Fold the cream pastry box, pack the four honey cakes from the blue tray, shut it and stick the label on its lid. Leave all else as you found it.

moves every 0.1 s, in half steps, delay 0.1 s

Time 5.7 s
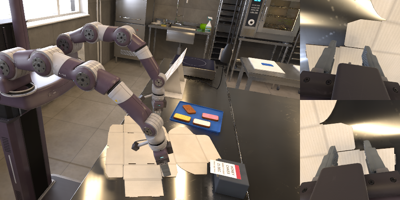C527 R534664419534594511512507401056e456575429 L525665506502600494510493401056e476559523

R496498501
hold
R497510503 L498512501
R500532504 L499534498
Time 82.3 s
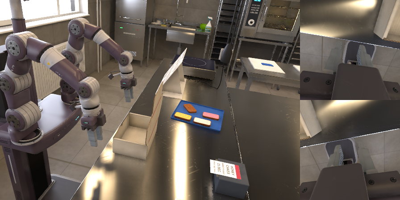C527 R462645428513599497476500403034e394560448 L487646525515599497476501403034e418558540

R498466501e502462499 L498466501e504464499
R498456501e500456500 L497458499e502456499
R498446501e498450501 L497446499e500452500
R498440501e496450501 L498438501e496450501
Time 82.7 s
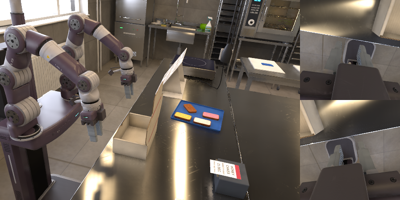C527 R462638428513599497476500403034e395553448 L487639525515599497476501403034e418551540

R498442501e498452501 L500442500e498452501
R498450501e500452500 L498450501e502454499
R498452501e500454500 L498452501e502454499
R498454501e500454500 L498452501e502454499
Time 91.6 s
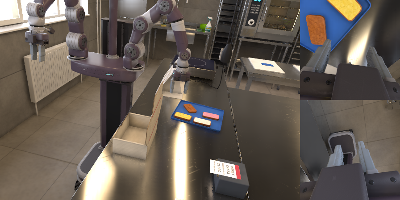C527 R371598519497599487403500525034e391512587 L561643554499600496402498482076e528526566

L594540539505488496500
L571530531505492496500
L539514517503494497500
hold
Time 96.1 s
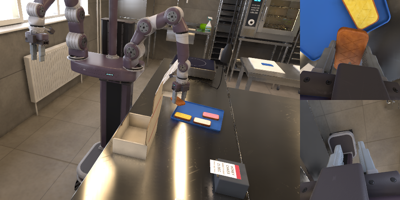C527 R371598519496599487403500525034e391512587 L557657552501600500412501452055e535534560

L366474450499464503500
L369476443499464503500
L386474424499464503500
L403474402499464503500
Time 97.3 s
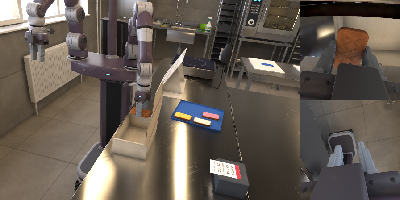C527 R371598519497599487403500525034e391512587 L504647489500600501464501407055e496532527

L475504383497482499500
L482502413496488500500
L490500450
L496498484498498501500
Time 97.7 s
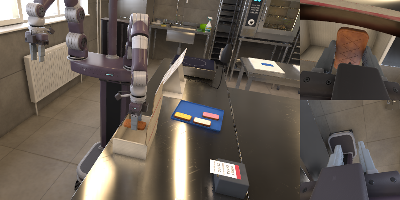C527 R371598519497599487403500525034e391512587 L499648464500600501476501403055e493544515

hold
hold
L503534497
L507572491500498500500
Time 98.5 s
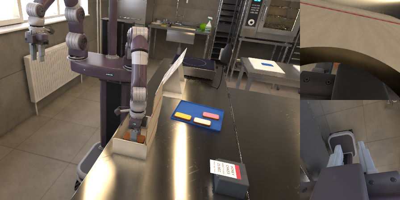C527 R371598519497599487403500525034e391512587 L499666460500600501478501402055e495558507

L499524503
L499508503498500501514
L499500503500500500513
hold
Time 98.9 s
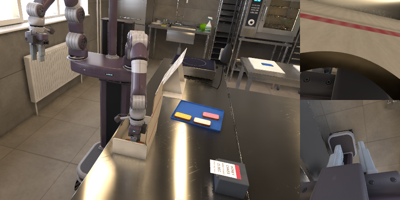C527 R371598519497599487403500525034e391512587 L499673460500600500478500402057e495563505

hold
hold
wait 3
L501496502
hold
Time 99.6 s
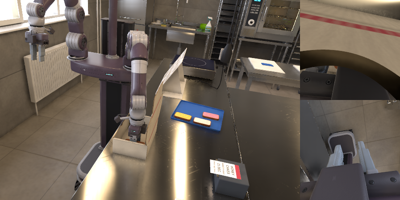C527 R371598519497599487403500525034e391512587 L499673460500600501478501402068e495563505

hold
L500498504
hold
L499492503
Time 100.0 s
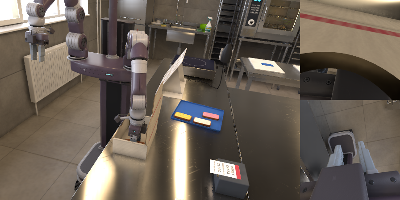C527 R371598519497599487403500525034e391512587 L500673461500600501478501402068e495563505

L500462500
L501426504498500501508
L502396516
L503386537
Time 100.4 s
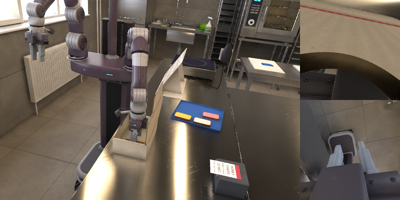C527 R371598519497599487403500525034e391512587 L500663461500600500478500402076e495557507

L509410576502502499500
L514448610
L517474630
L519484636503502501500
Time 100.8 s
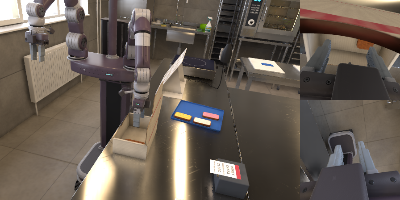C527 R371598519497599487403500525034e391512587 L502647478500600499477499403076e495538521

L522488637
L524490636502502499500
L532496635502502499500
L541500632e528472558
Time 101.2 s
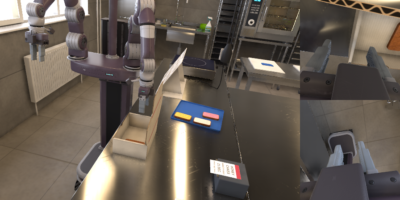C527 R371598519497599487403500525034e391512587 L508645506500600499475499403076e498527536

L551502628502502499500e538480554
Re500502500 L559506623
L578508605504502499500
L599506582504502499500
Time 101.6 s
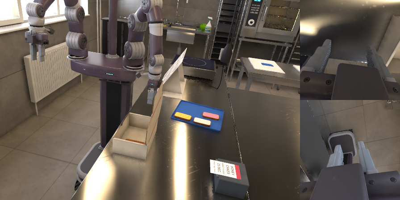C527 R371599519497599487403500525034e391512586 L520647532500600499474499403076e506523549

L619506549504502499500
L633508523504502499500
L636508510504502499500
L638508508501502497500
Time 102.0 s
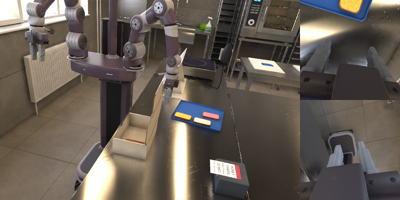C527 R371598519497599487403500525034e391512587 L545648540499600499472499404076e521526555

L638508508501502497500
L638506508501502497500
L638506508500502496500
L638508508500502496500
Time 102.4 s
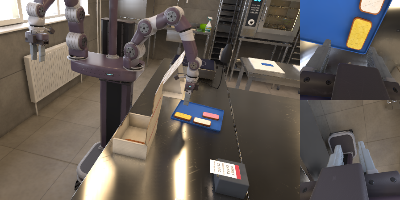C527 R371598519497599487403500525034e391512587 L574650541498600500471499404076e536535557

L637508506501502497500
L633506505501502497500
L611506505
L583504505500502496500
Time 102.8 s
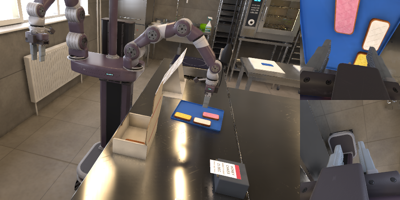C527 R372598519497599487403500525034e391512587 L602651542498600500469500405076e550548558

L544500505
L514498503
hold
hold
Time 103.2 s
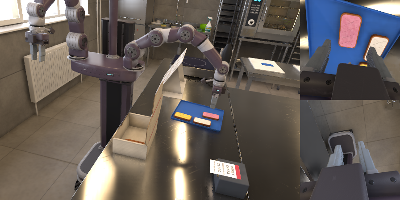C527 R371598519497599487403500525034e391512587 L610652542500600500469500405076e555556558

hold
hold
L500500500
L499498498
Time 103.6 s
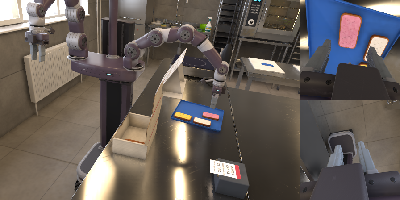C527 R372598519497599487403500525034e391512587 L611652542500600500469500405076e555556558

L499498498
hold
hold
hold
L503528503
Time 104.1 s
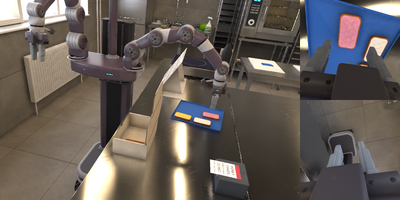C527 R371598519497599487403500525034e391512587 L611652542500600500469501405076e555556558

L508558503500498500500
L510572503
L507570502
L503562501
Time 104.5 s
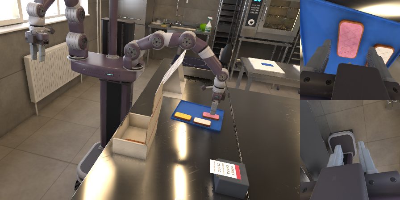C527 R372598519497599487403500525034e391512587 L613664542500600501470500405076e559564557

L498550501499498498500
L496528501
hold
hold
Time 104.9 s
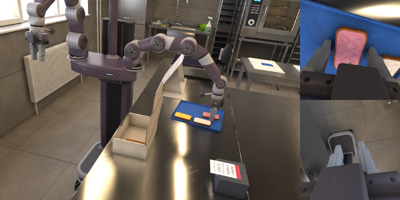C527 R371598519497599487403500525034e391512587 L613673542500600500470500404076e561572557

hold
hold
L500498500500500500474
hold
hold
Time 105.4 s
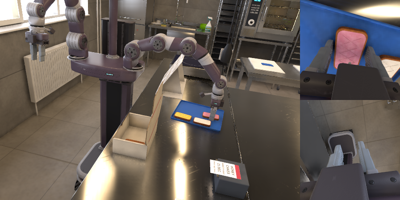C527 R372598519497599487403500525034e391512587 L613673542500600500470500404056e561572557

L496498501500500500491
hold
hold
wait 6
L494462502
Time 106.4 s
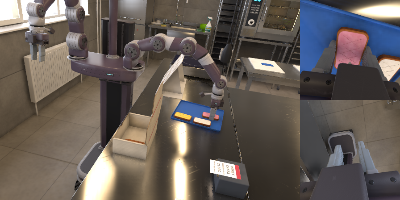C527 R371598519497599487403500525034e391512587 L613673542500600501470501404055e561572557

L484430502
L444426498
L396448497
L370464496
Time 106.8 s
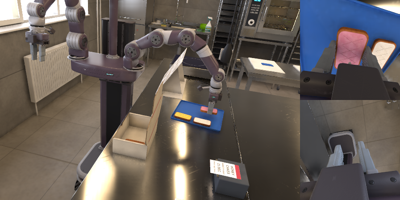C527 R372598519496599487403500525034e391512587 L605662542501600500471501404055e557560557

L364474496499498503500
L364480496
L362482497
L362480497501498502500e437444487
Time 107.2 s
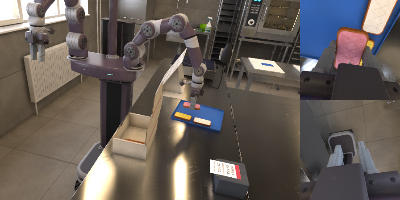C527 R371598519496599487403500525034e391512587 L577657541501600500471500404055e543543556

Re500500500 L362478497e439448487
L362480497499498503500
L361482495500498504500
L364480491
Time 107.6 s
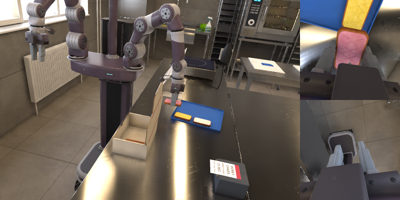C527 R371599519497599487403500525034e391512587 L552654541501600500473501404055e529532553

L368480484501498502500
L381480457
L396480428499498503500
L416482401499498503500
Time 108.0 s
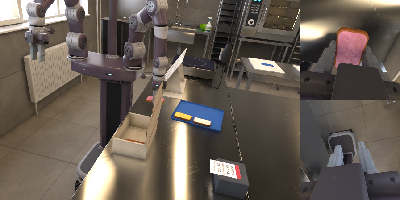C527 R371598519496599487403500525034e391512587 L525650536502600501474501403055e512525549

L433484386
L446488375497498503500
L455494370497496503500
L465500368
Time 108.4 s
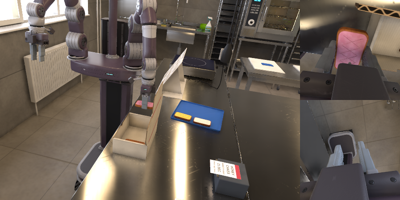C527 R371598519497599487403500525034e391512587 L509647510501600501476501403055e500526539

L473504371
L481506392496498501500
L486504418
L493500453
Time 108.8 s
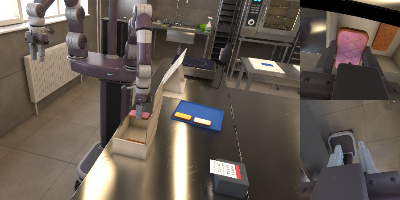C527 R371598519497599487403500525034e391512587 L503648485500600501477501403055e496533526

hold
hold
L499498503
L500504500
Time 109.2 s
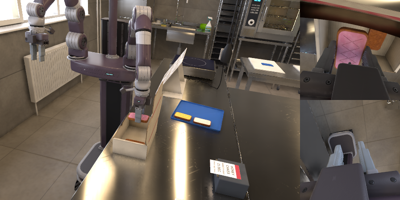C527 R371598519497599487403500525034e391512587 L502648482500600500477500403055e496535523

L506536500
L513570499
L511590500
L507594502
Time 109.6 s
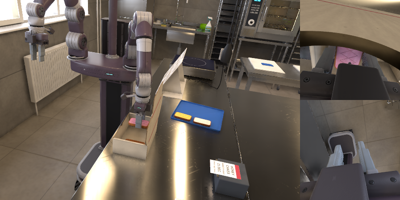C527 R371598519497599487403500525034e391512587 L504658481500600501477501403055e497541519

L503578503
L501552504
L500524504
L500506504500500500514
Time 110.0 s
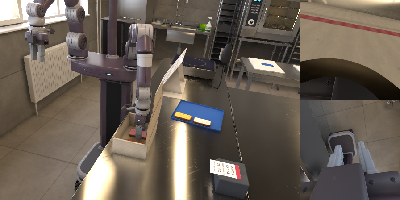C527 R371598519497599487403500525034e391512587 L505673481500600500477500403055e499553512

L499498503500500500513
hold
hold
hold
hold
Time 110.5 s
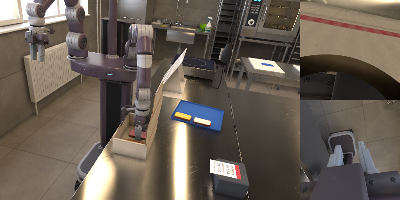C527 R371598519497599487403500525034e391512587 L505673481500600500477500403068e499554512

L500458500
L500416504500500500508
L501388521
L504382545500502500500
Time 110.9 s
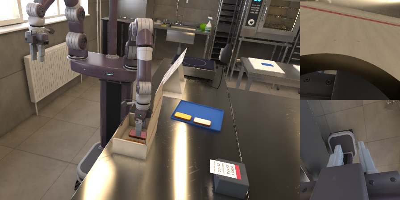C527 R371598519497599487403500525034e391512587 L505665481500600500477500403076e499547515

L507410585500504500500
L512448622502506499500
L523476639503506501500
L532490642503506501500
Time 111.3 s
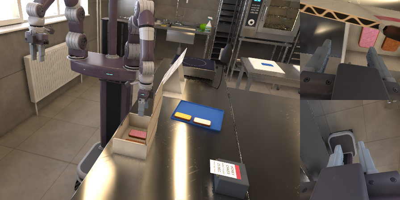C527 R371598519497599487403500525034e391512587 L507646501500600499474499403076e498530532

L544502639503506501500
L555508633504506499500
L574512617504506499500
L594512595502506499500
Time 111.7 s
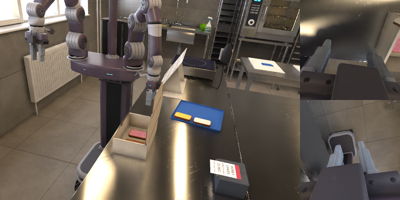C527 R371598519497599487403500525034e391512587 L518647528500600499470499405076e505524547

L616512557502506499500
L634512520504508499500
L642514498
L640512492503506497500
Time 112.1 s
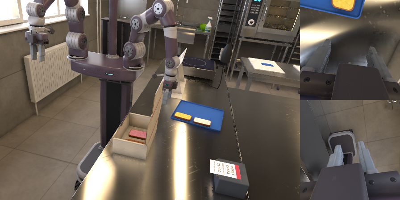C527 R371598519497599487403500525034e391512587 L544650537499600499465499406076e521527553

L619510493
L590506496501504497500
L551502498
L517500500
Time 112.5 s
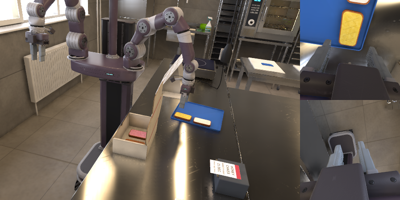C527 R372598519497599487403500525034e391512587 L566652535499600500462500407076e534535553

hold
hold
L503528501499502498494
L504558500
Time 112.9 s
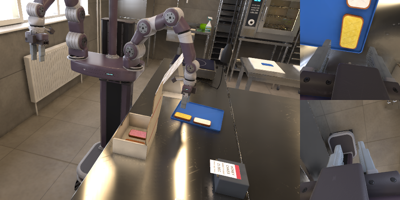C527 R371598519497599487403500525034e391512587 L567653535500600500462500408074e535536552

L504572500
L503568501
L499562503
L499550503
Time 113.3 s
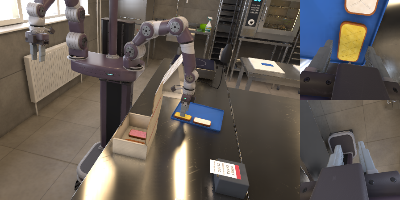C527 R372598519497599487403500525034e391512587 L568668535500600500461500408070e542546549

L499528503
L498508501499500498480
L497500497
L496498495
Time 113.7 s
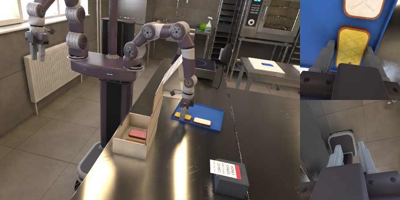C527 R371598519497599487403500525034e391512587 L568673535500600500461500408055e545551548

hold
hold
L498498501500500500492
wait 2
L494460502
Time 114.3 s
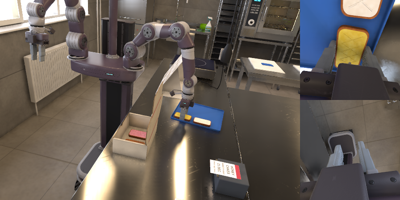C527 R372598519497599487403500525034e391512587 L568673534500600500461500408055e544551547

L484426502
L439424508500498500500
L394444512501496502500
L369460515501494502500
